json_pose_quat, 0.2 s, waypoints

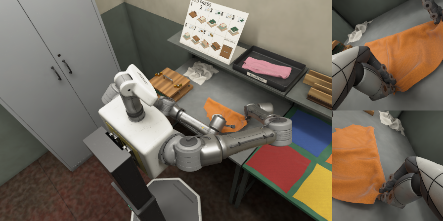R 708 -149 825, 0 0 -100, 52 85 0, 0, tips 17 41 135, 27 52 135, 6 51 134, -11 46 60. L 543 -45 805, 1 2 -100, -77 -64 -2, 0, tips 16 -37 134, 25 -49 134, 9 -52 135, -11 -46 60. Base. Camera -182 -551 2050, 37 53 -76, 71 -69 -14
{"right": {"position": [0.708, -0.149, 0.825], "rotation": [0.002, -0.272, -0.962, 0.001], "gripper": 0.000, "thumb": [0.017, 0.041, 0.135], "index": [0.027, 0.052, 0.135], "middle": [0.006, 0.051, 0.134], "ring": [-0.011, 0.046, 0.060]}, "left": {"position": [0.543, -0.045, 0.805], "rotation": [0.010, -0.906, 0.422, -0.001], "gripper": 0.000, "thumb": [0.016, -0.037, 0.134], "index": [0.025, -0.049, 0.134], "middle": [0.009, -0.052, 0.135], "ring": [-0.011, -0.046, 0.060]}, "base": [0.000, 0.000, 0.000]}

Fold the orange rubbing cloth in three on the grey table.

{"right": {"position": [0.705, -0.149, 0.838], "rotation": [0.003, -0.272, -0.962, 0.001], "thumb": [0.019, 0.063, 0.127], "index": [0.022, 0.042, 0.131], "middle": [0.006, 0.044, 0.130], "ring": [-0.011, 0.045, 0.061]}, "left": {"position": [0.542, -0.040, 0.818], "rotation": [0.005, -0.899, 0.438, 0.000], "thumb": [0.019, -0.059, 0.127], "index": [0.022, -0.042, 0.131], "middle": [0.006, -0.043, 0.130]}}
